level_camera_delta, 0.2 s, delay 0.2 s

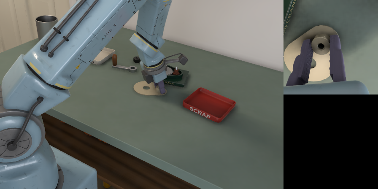R 94 508 802, 31 94 16, 44 0 -90, 26. Base. Camera 527, 3 55 83, 100 -6 0

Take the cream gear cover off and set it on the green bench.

R500498499500500500510 B500500500
